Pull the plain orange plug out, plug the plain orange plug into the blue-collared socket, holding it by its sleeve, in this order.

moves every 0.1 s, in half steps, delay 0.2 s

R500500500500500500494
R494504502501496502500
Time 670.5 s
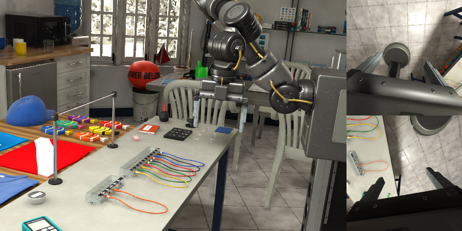C515 R536579515500600500598500480110e532496578 L629564466500600500402500521110e687488511

R484512506505490503483
R469522510510480505500
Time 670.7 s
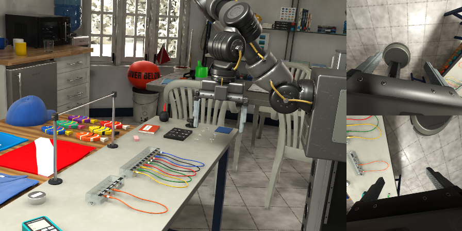C515 R536579515500600500598500480106e532496578 L629564466500600500402500521110e687488511

R455530512512474505488
R446536514515468508500
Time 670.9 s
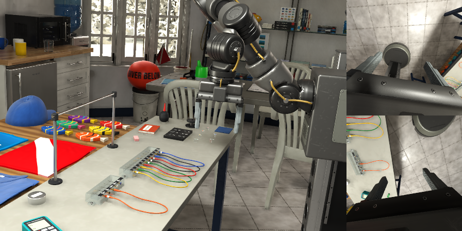C515 R535581516499600502599502484093e532496577 L629564466500600500402500521110e687488511

R443540517516466510488
R442540518516464510500
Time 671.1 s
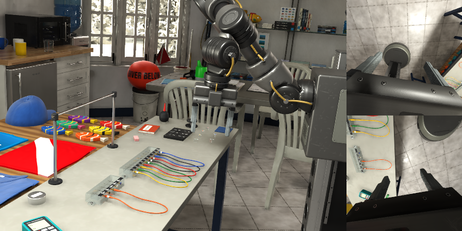C515 R530584517497600506600504493081e531497575 L629564466500600500402500521110e687488511

R441540517516464510489
R441540517516464510500
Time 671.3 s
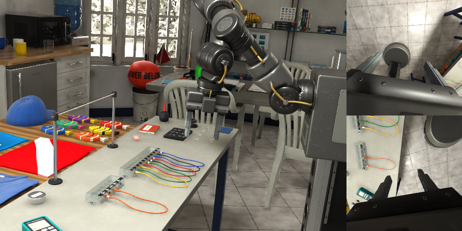C515 R524588518492599511600507505069e531497572 L629564466500600500402500521110e687488511

R441540517516464510488
R441542517516464510500e484522472
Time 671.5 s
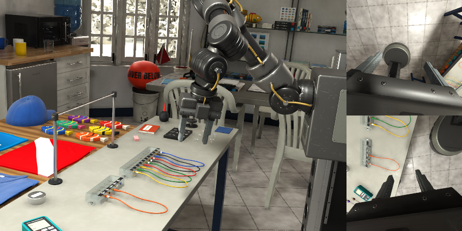C515 R519592520488598515598509518058e531498568 L629564466500600500402500521110e687488511

R441542517515464511488e482526473
R442542515516464510500
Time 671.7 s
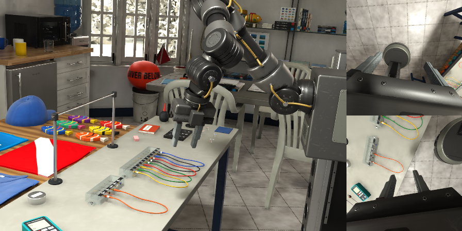C515 R513596522483597519595511530046e530499565 L629564466500600500402500521110e687488511

R441542517516464510488
R442542515516464510500
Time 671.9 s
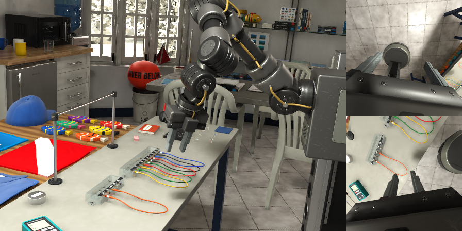C515 R507600523478595521590512542033e528502562 L629564466500600500402500521110e687488511

R444542514515464511493
R444542514516464510500
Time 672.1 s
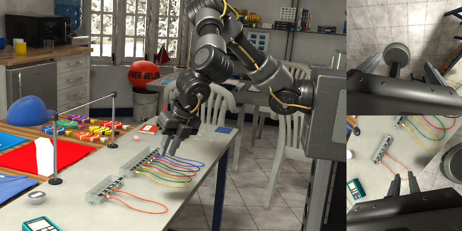C515 R501604525472593524584512553021e527504560 L629564466500600500402500521110e687488511

R444544514516464510500
R445546513516466510500
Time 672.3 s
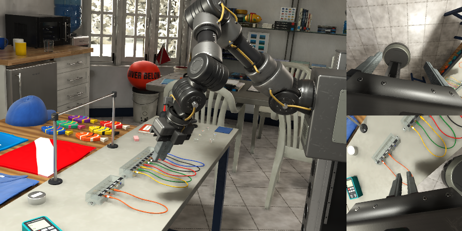C515 R496608526466591525576511563014e526506557 L629564466500600500402500521110e687488511

R445546513515464511500
R447546511515464511500
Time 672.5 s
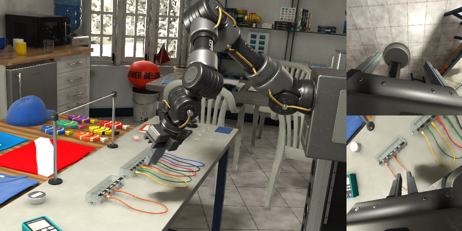C515 R490612527461588526568509573014e524509555 L629564466500600500402500521110e687488511

R449548512516464510500
R457548511515466508500
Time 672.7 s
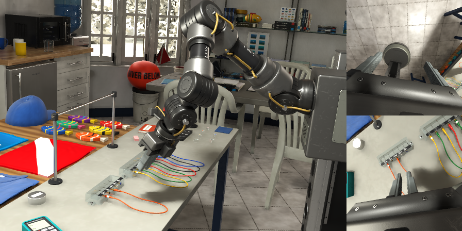C515 R485617528455586525559508581014e523512552 L629564466500600500402500521110e687488511

R462544508512470508500
R474534506509478508500
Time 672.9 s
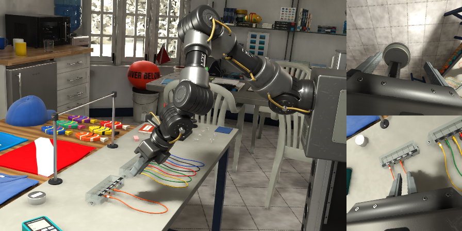C515 R480622530449583524548504587014e521515551 L629564466500600500402500521110e687488511

R484526506507484505500
R493514501504490502500
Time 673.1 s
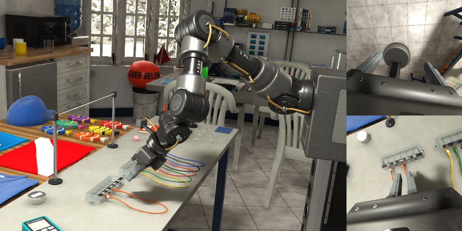C515 R477626530445580522540502592014e519519549 L629564466500600500402500521110e687488511

R497506500
hold
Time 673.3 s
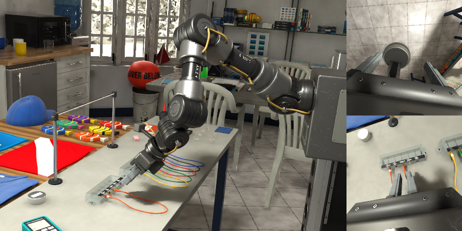C515 R475628531443579522536500593014e519521548 L629564466500600500402500521110e687488511

hold
R495506504
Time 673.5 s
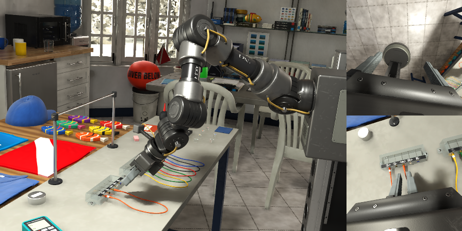C515 R475629531443579521534500594014e518522548 L629564466500600500402500521110e687488511

R490514506
R482522507
R481524506500500503500
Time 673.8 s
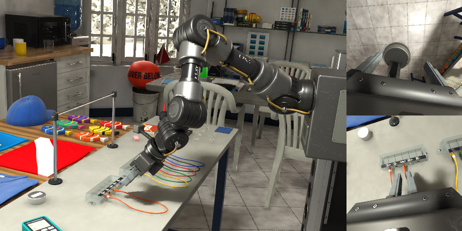C515 R475629531443579521534500594014e518522548 L629564466500600500402500521110e687489511

R480524507
R482524507
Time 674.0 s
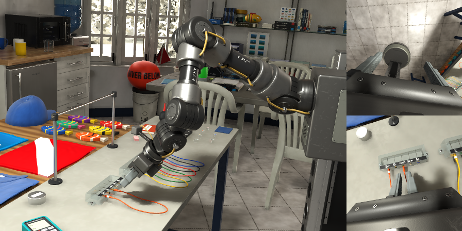C515 R473631531443579521534500594014e517524548 L629564466500600500402500521110e687489511

R482520507
R487518506500498500500
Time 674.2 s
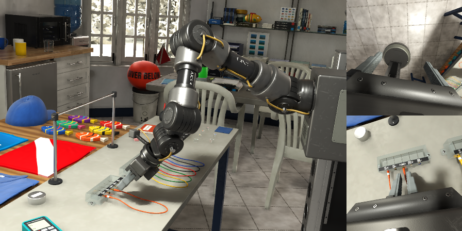C515 R471634532442578521534500594014e516526548 L629564466500600500402500521110e687489511

R490512506
R494508502
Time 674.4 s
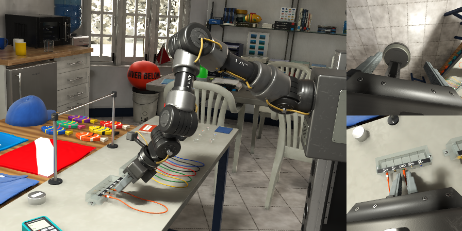C515 R469636533442578521534500594014e515528548 L629564466500600500402500521110e687489511

hold
hold
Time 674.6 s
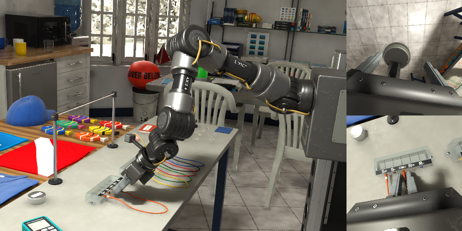C515 R468637533442578521534500594014e514529548 L629564466500600500402500521110e687489511

hold
R500498500500500500486
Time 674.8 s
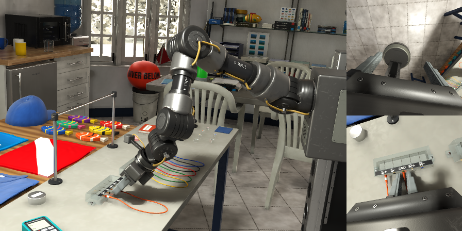C515 R468638533442578521534500594014e514530548 L629564466500600500402500521110e687489511

hold
hold
hold
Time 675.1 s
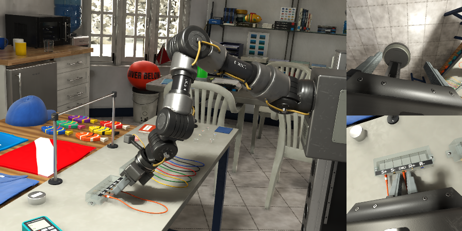C515 R468638533442578521534500594014e514530548 L629564466500600500402500521110e687489511

hold
hold
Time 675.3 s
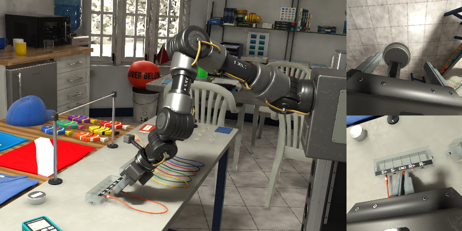C515 R468638533442578521534500594004e514529548 L629564466500600500402500521110e687489511

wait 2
R504500499
R509500498
R515500495
R522500495
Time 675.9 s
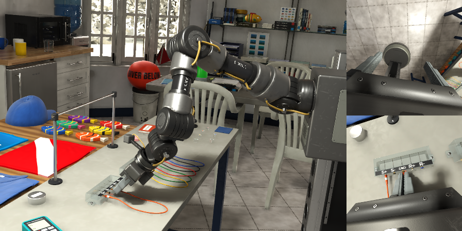C515 R468638533442578521534500594004e514529548 L629564466500600500402500521110e687489511

R526500499
R525500510
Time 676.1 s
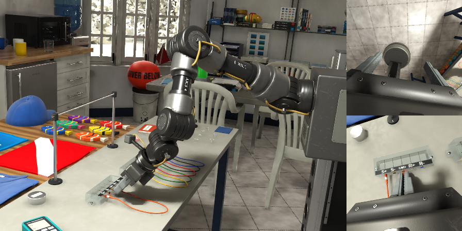C515 R468638533441578521534500594004e514529548 L628564466500600500402500521110e687488511

R524500535
R524500553
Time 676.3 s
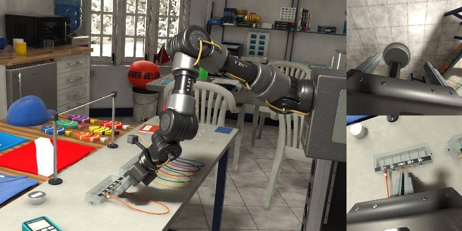C515 R471638533441578521534500594004e515529547 L629564466500600500402500521110e687489511

R519500553
R510500539
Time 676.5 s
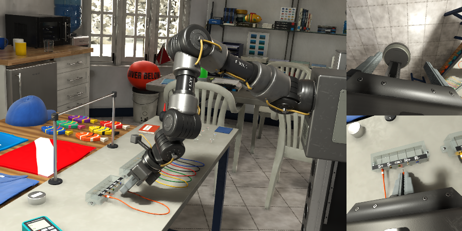C515 R473638535441578521534500594004e515528548 L629564466500600500402500521110e687489511

R500500521e498496513
R496500511e500496506 L502500499
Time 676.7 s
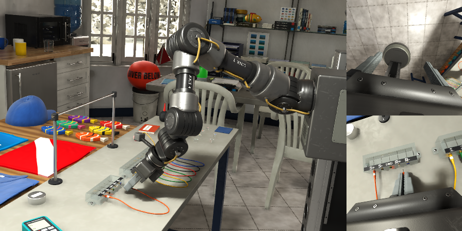C515 R475638540442578520534500594004e514528553 L629564466500600500402500521110e687489511

R495498504
hold
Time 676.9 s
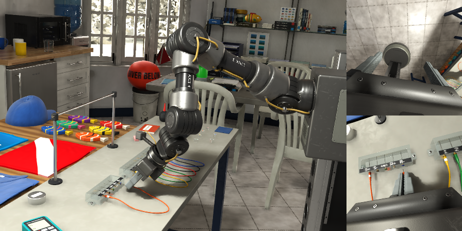C515 R475638543442578521534500594004e513527554 L629564466500600500402500521110e687488511

hold
hold
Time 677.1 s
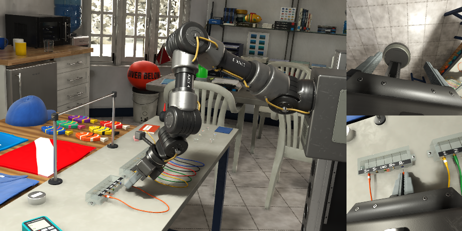C515 R475638544442578521534500594004e513527554 L629564466500600500402500521110e687488511

R500500500
R498500501
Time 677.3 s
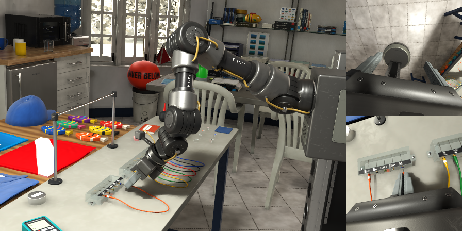C515 R475638544442578521534500594004e513527555 L629564466500600500402500521110e687488511

R494500502
R490498503
R490498503
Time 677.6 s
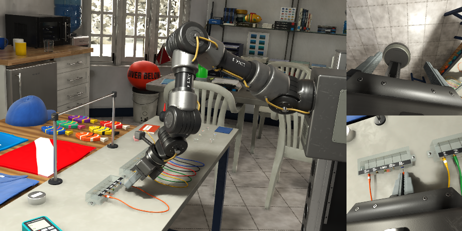C515 R475638544442578521534500594004e513527555 L629564466500600500402500521110e687488511

R488500505
R485500505
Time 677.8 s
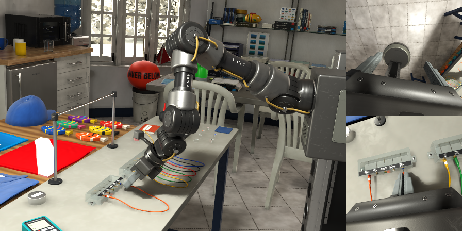C515 R474638544442579521534500594004e513527555 L629564466500600500402500521110e687488511

R485500505
R485500505
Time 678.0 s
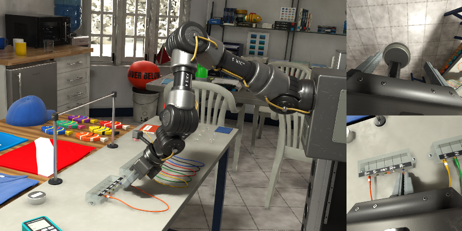C515 R473638544442579521534500594004e513527556 L629564466500600500402500521110e687488511

hold
R491500502
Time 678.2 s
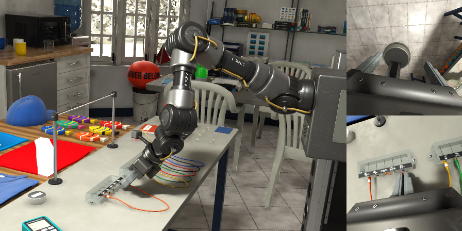C515 R473638544442579521534500594004e512527557 L629564466500600500402500521110e687488511

hold
hold
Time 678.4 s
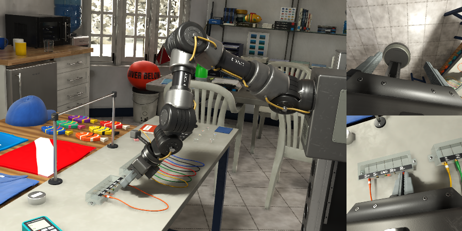C515 R472638545442579521534500594004e512527557 L629564466500600500402500521110e687488511

R497500500
R500500500
hold
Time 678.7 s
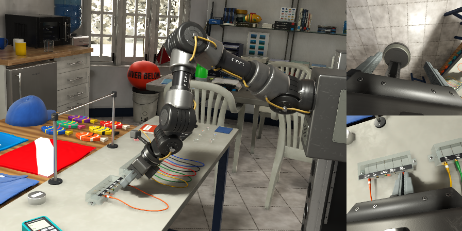C515 R472638545442579521534500594004e512528557 L629564466500600500402500521110e687488511

hold
hold
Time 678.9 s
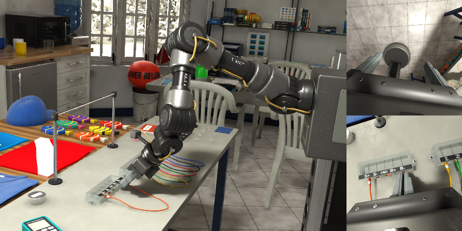C515 R472638545442579521534500594004e512527557 L629564466500600500402500521110e687488511

R500500500500500500511
hold
hold
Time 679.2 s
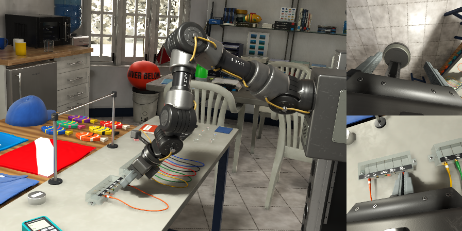C515 R472638545442578521534500594004e512528557 L629564466500600500402500521110e687488511

hold
R504492499
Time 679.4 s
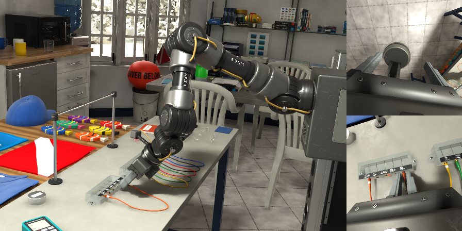C515 R472638545442578521534500594015e512528557 L629564466500600500402500521110e687488511

R509480498
R519458494500500500540
